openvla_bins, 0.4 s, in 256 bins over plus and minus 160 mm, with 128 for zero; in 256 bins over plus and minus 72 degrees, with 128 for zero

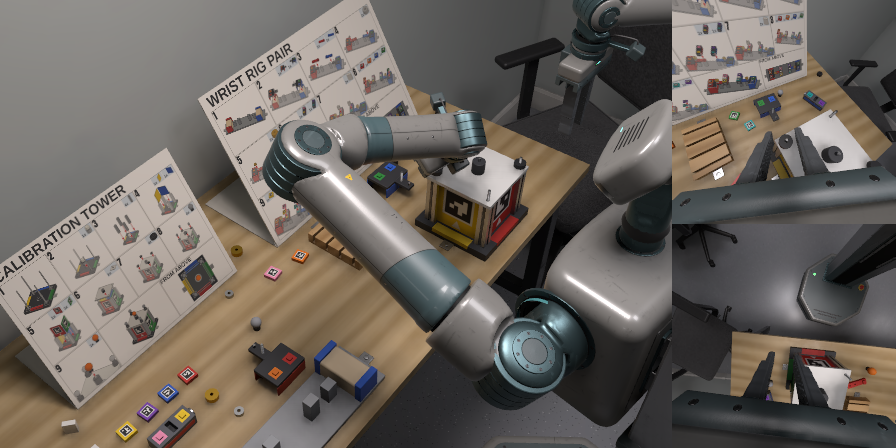R 469 -203 1607, 2 70 71, -66 55 -52, 34. L 202 -123 1656, -8 13 99, 86 -49 13, 40. Base. Camera 1275, -3 -70 -71

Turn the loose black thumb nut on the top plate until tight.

128 128 128 128 128 128 68 128 128 128 107 115 92 79 128 128 128
